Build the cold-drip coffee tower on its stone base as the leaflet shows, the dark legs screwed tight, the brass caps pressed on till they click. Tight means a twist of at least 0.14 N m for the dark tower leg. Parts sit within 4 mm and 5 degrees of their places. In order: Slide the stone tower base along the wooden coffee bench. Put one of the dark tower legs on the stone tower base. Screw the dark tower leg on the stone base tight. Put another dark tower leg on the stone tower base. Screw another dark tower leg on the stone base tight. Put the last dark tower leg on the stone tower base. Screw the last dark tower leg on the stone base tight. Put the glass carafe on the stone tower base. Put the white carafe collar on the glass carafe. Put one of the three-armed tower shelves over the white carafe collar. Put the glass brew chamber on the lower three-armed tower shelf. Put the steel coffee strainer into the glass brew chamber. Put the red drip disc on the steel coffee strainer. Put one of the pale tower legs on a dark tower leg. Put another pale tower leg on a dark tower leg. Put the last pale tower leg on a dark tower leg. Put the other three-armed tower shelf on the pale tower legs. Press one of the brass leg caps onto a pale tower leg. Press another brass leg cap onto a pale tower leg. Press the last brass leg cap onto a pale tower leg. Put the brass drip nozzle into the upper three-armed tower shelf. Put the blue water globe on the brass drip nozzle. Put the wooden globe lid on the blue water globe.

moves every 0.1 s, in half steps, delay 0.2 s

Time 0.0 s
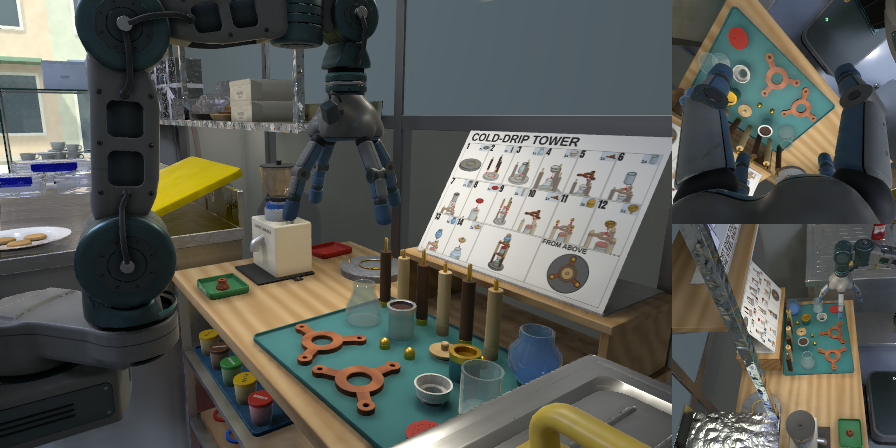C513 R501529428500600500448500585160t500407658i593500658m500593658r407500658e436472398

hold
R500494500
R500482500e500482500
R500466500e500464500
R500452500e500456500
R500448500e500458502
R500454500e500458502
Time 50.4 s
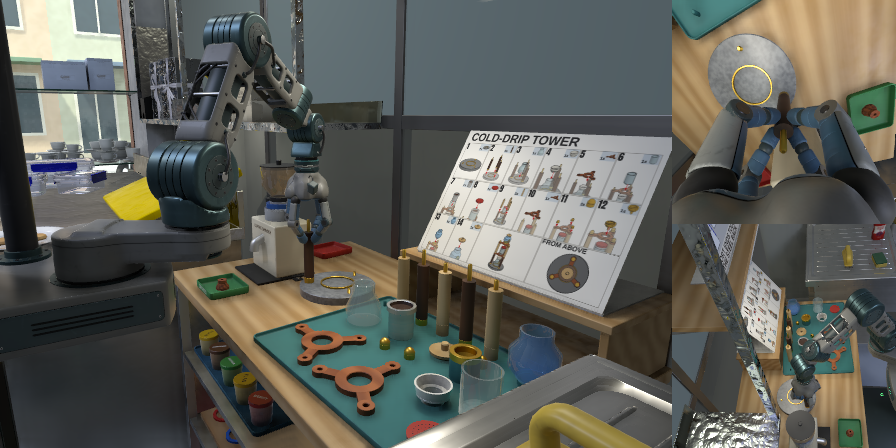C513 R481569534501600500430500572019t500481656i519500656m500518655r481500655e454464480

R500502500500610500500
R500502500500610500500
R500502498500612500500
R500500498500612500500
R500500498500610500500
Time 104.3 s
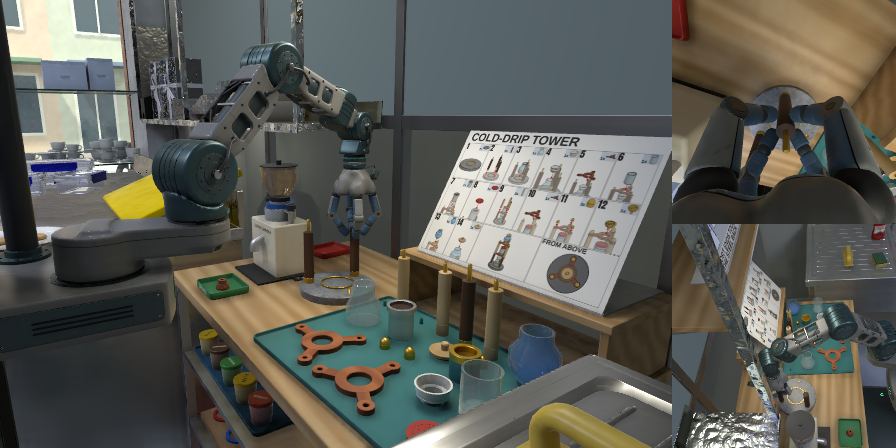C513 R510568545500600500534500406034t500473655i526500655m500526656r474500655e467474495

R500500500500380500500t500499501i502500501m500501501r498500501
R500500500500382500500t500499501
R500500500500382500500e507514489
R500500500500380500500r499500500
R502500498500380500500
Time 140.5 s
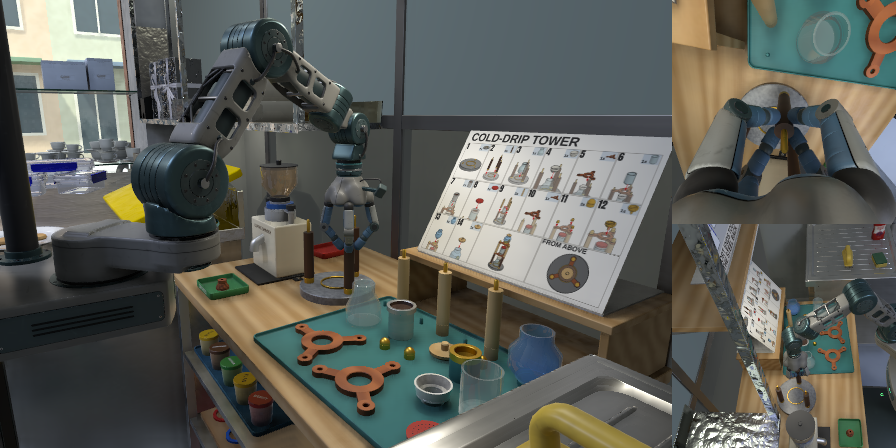C513 R506569514500600500405500531019t500481654i520500655m500518654r482500655e464469467

R500498500500612500500e500500498
R500500500500612500500
R500498500500612500500
R498498500500612500500
R498500500500612500500
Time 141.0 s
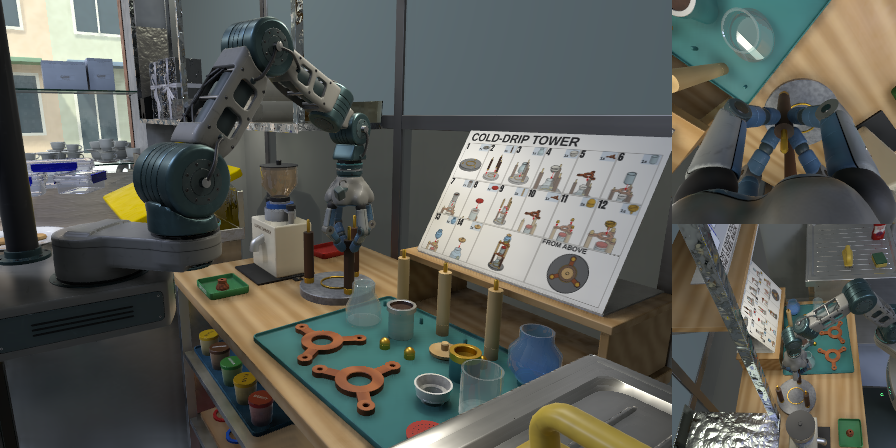C513 R506569514500600500468500595019t500480654i520500655m500518654r482500655e464468467

R498500500500612500500
R498498502500612500500
R498498502500610500500
R498500502500610500500e500500502
R498500502500612500500
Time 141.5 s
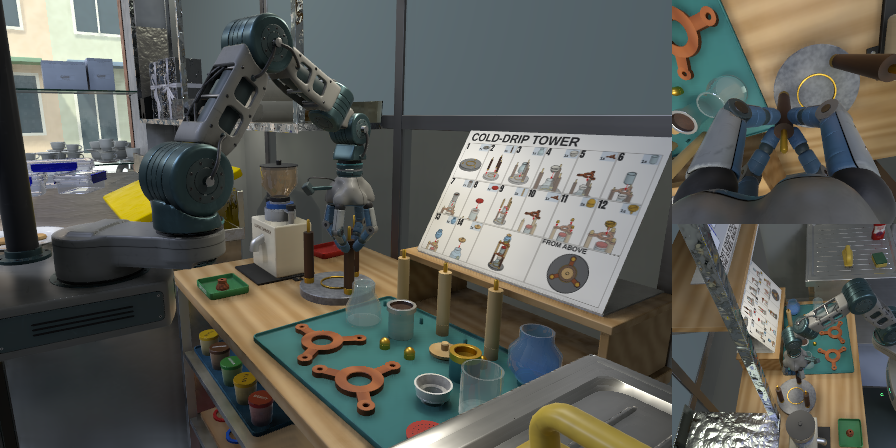C513 R506569514500600500565500576019t500480654i520500655m500518654r482500655e464466469

R498498502500612500500
R498498502500612500500
R498498502500612500500
R498498504502610500500
R498500504502610500500
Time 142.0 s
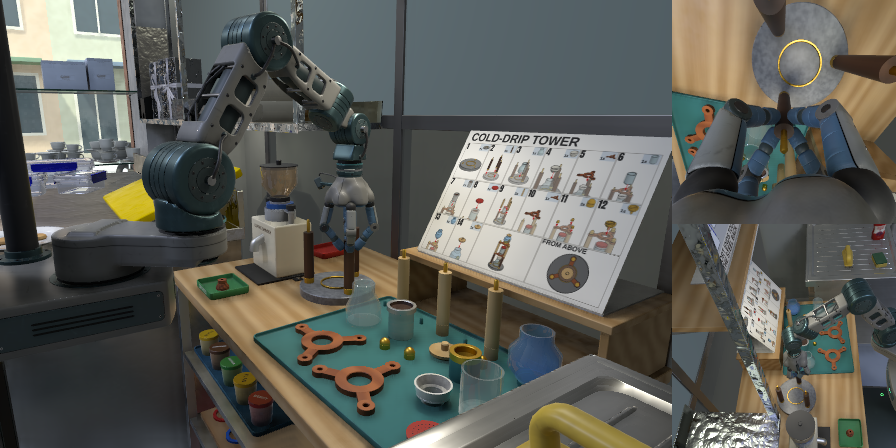C513 R506569514500600500596500472019t500480654i520500655m500518654r482500655e464465470

R498498504500612500500i475499484r522499486
R500500504500614500500i476499485r523499486e500500504
R498500502500608500500
R496500502500598500500t500511494i479499487r526499484
R498500502500586500500
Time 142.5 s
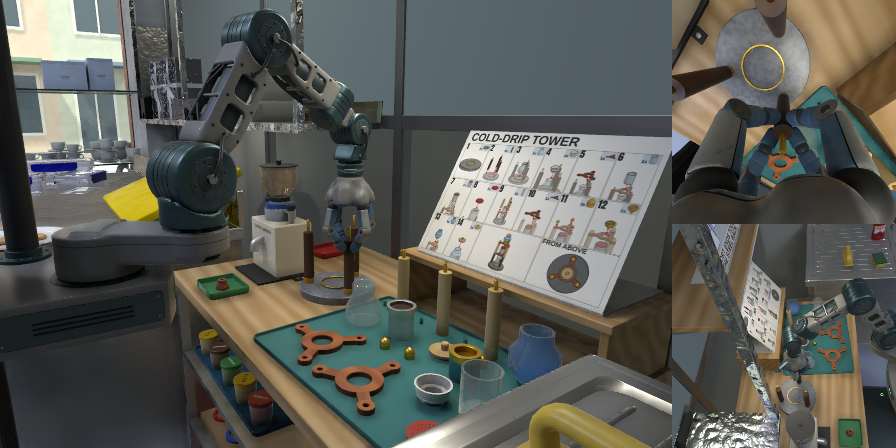C513 R506569514500600500537500407019t500481654i518500654m500518655r480500655e463465471

R496500502500572500500
R498500502500554500500
R498500504500536500500
R498500504500524500500i479499488r526499485
R498500504500514500500i479499488r525499485
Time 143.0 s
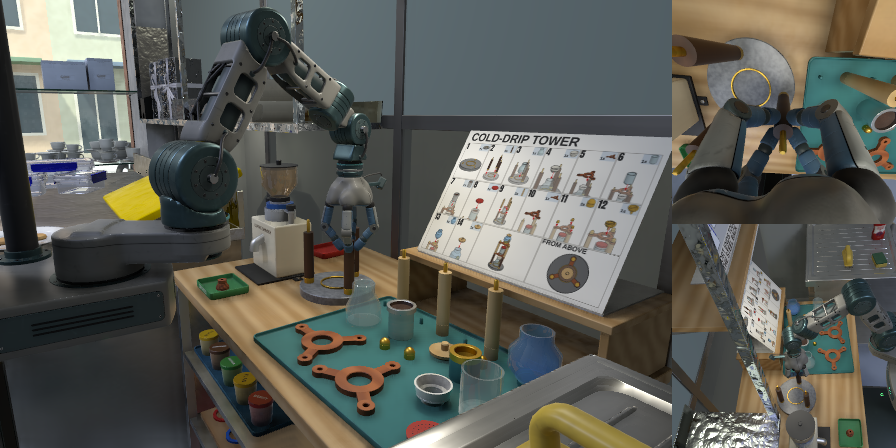C513 R506569514500600500480500402019t500481654i518500654m500519655r480500655e463464472

R498500504500508500500t500511495i478499488r525499485
R498500504500506500500i478499487m499478487r525499485
hold
Ri478499487m499478486r525499485
Ri478499487m499478486r525499485
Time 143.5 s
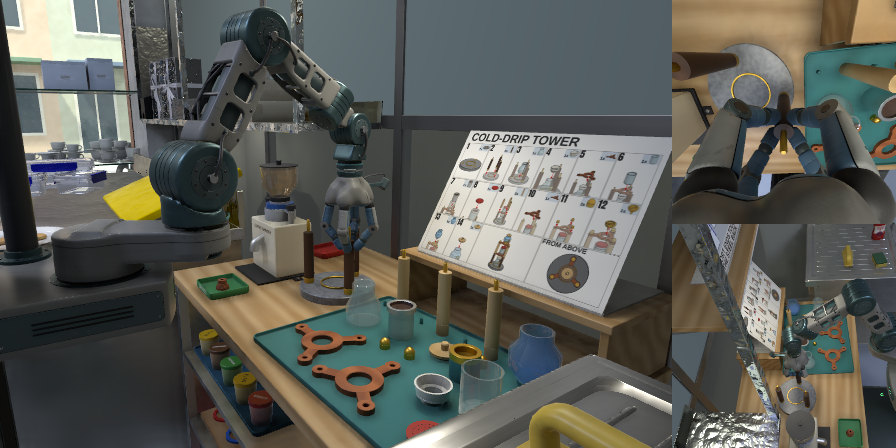C513 R506569514500600500472500404019t500481654i519500655m500519655r481500655e463464473

Ri478499487m499478486r525499485
Ri478499487m499478486r525499485
Rt500505497i488499494m499488494r513499493
R500498502t500499500i499500500m500499500r499500500
Rt500498500i502500500m500502500r498500500
R500498502t500496500i504500500m500504500r496500500
R498492502t500496500i504500500m500504500r496500500
R500480502
R500458498500496500500t500488502i513500501m500512501r487500501
R501434492500490502500t500483503i518500502m500517502r483500502
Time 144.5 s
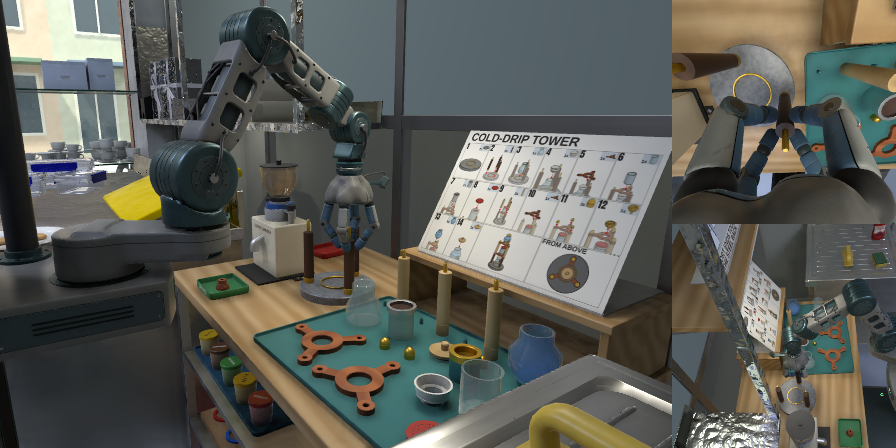C513 R505567515500600500472500404029t500476654i523500655m500524655r476500655e462463472

R504418480498474504500t500484503i517500502m500517502r484500502
R509418465495452507500t500490501i511500501r489500501
R512442455493432507500i506500500m500506500
R513474448489418507500t500498500i503500500m500503500e508504477
R513506444487412507500
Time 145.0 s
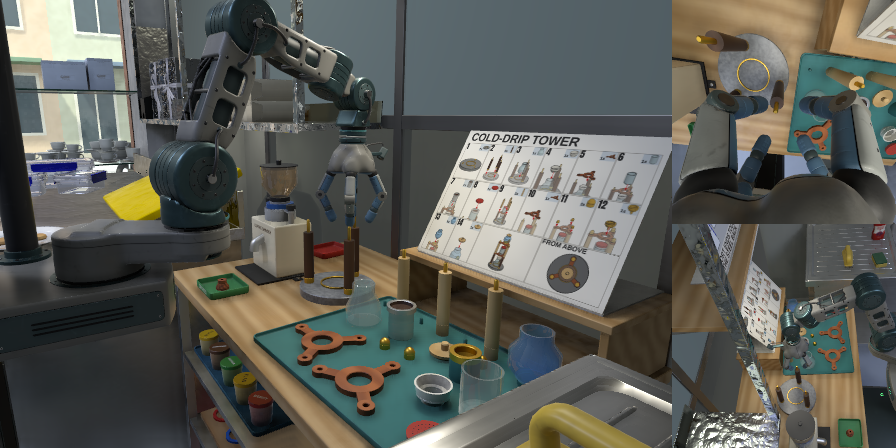C513 R507548508497600497505497400065t500458657i542500657m500542657r458500657e458459465

R512528442487412507500
R513544444486412503500
R510558443486412499500
R509568445488418499500
R509574451490428497500
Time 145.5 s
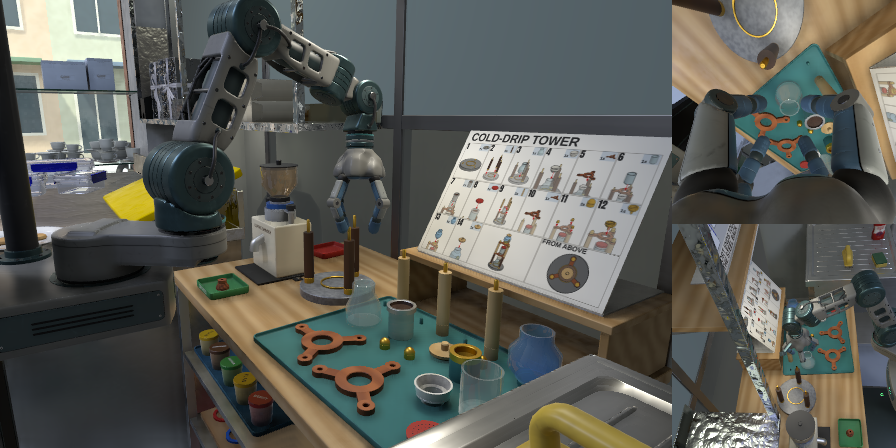C513 R511558491503598483581488442067t500457657i543500657m500543657r457500657e460461462

R507568465492446497500
R502548482496470496500
R499526494498488498500
R500510498
hold
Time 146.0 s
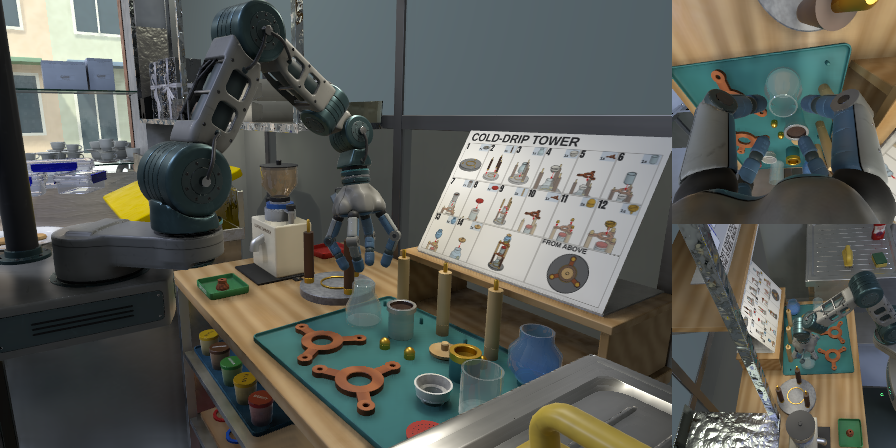C513 R512571485511597480595484473067t500457657i543500657m500543657r457500657e462463462

R500500500
hold
hold
hold
R500502500
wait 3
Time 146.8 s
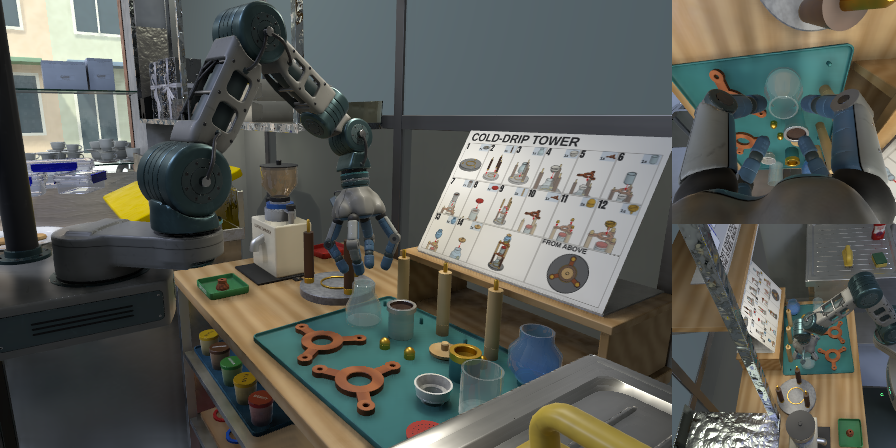C513 R512571485511597480595484473067t500457657i543500657m500543657r457500657e462463462

R498508498
R498520498
R500534498
R500542498
R500536498
R498524500t500506500i495500500m500494500r505500500
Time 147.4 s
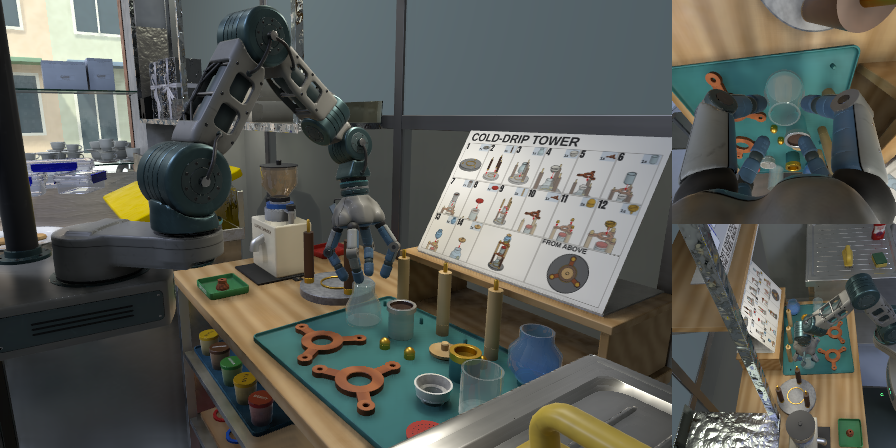C513 R512578484511597480595484473067t500457657i543500657m500543657r457500657e464466465

R498514500t500512500i489500500m500488500r511500500
R500506500t500512500i489500500r511500500
Rt500512500i489500500m500488500r511500500
Rt500505500i495500500m500495500r504500500
Rt500499500i501500500m500501500r504500500
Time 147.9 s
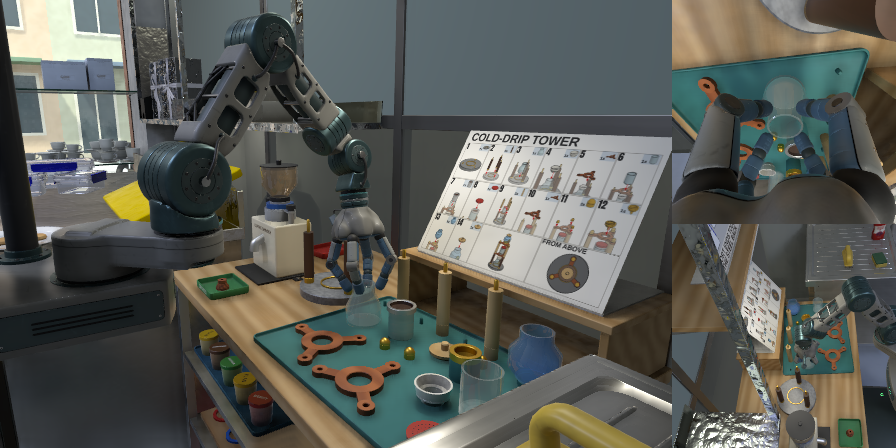C513 R512581484511597480595484473045t500468658i534500658m500533658r467500657e466467466

Rt500505498i494500498m500493498r504500499
Rt500511495i485500494m500484494r513500495
R498488500500498500500t500517493i476500490m500476490r520500491
R494472503500496500500t500517493i475500489m500475489r522500490
R479448506500486500500i476500490
R461428512500474500500
R446416519500460500500r520500491
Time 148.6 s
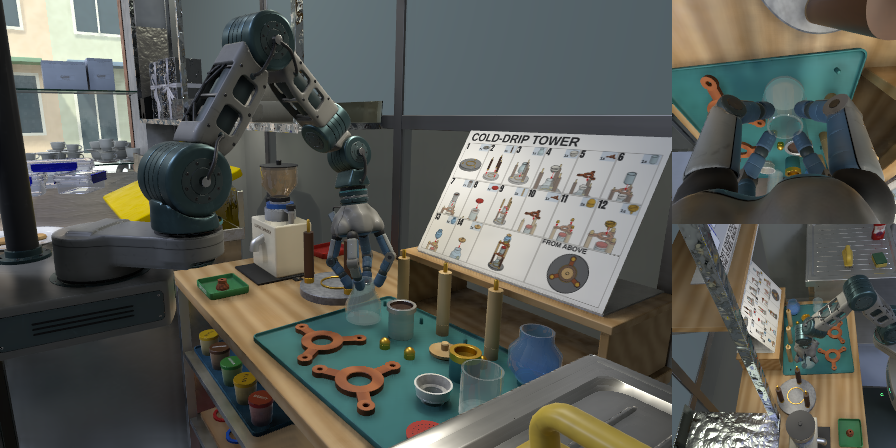C513 R511577484511597480596484475042t500470657i532500657m500531658r471500657e462464463

R436416524500452500500
R431418533500442500500
R432418539498434502500
R440420546498426502500
R449422555498418502500
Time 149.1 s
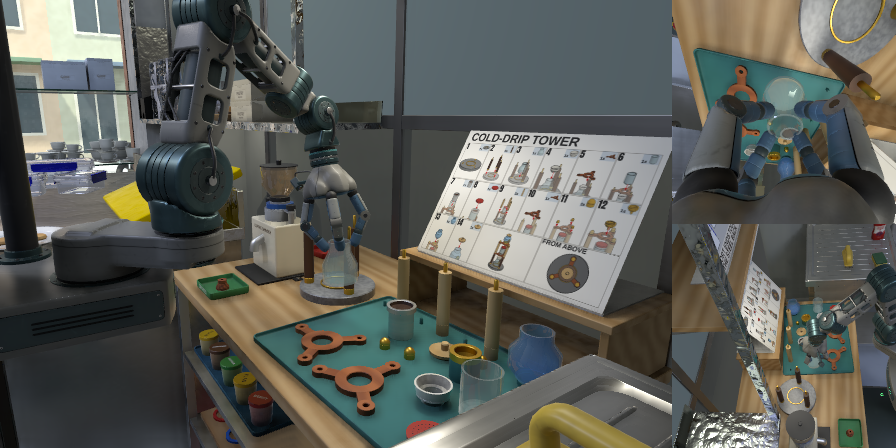C513 R496556491519597488597483518042t500470657i532500657m500531658r471500657e444455450

R464430566498414500500
R483438572498412500500
R504452578500410502500
R522468582500412502500
R543494584500416500500
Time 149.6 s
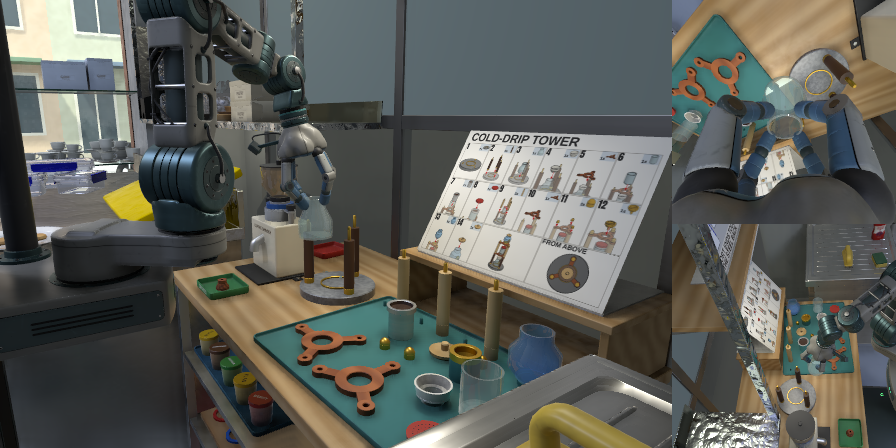C513 R486537508522597503557484581042t500470657i532500657m500531658r471500657e440454446

R552522583500422500500
R551556565502438500500e552524555
R541582544502458500500
R522600522502478498500
R509606511
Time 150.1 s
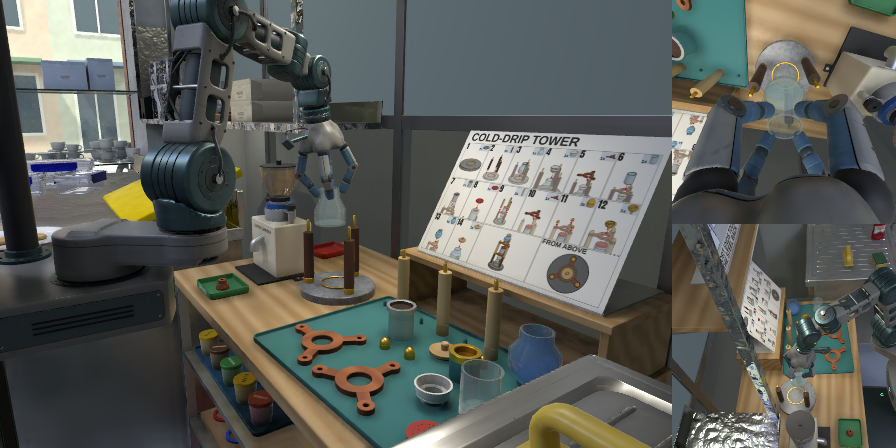C513 R497543528514598516493485599042t500470657i532500657m500531658r471500657e451459461

R500604502
R500592496502502500500
R500568496
R500542498
R500520498
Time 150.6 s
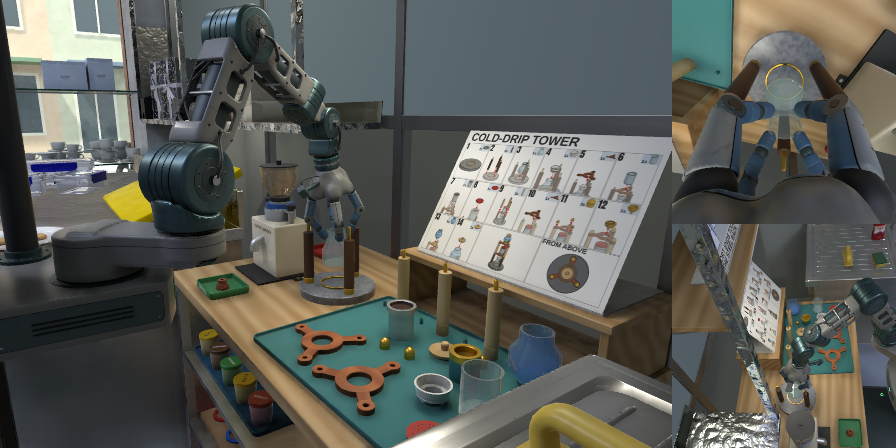C513 R499570530514598517487485598042t500470657i532500657m500531658r471500657e457464470

hold
hold
Rm501476489
Rm501476489
R500504500m501476489
R500512500m501476489
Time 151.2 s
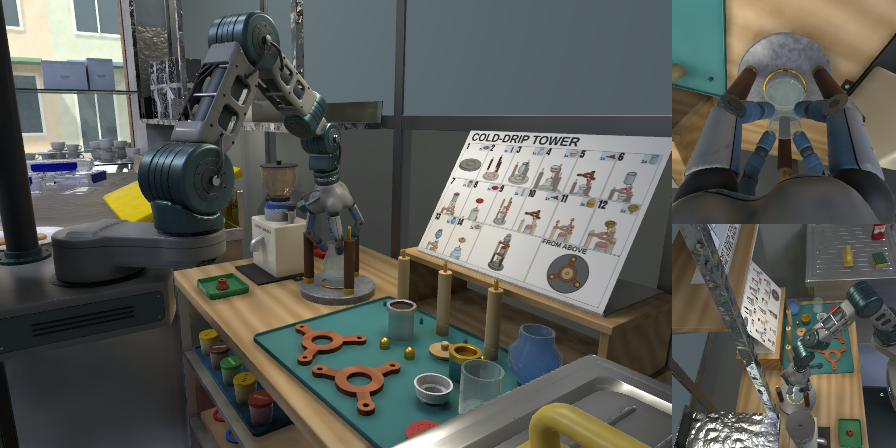C513 R499573530514597517487484598042t500470657i532500657m500531658r471500657e458465471

R500518500m501476489
R500520500m501476489
R500516502m501476489
R500514500m502476489
Rt500515494m502476489
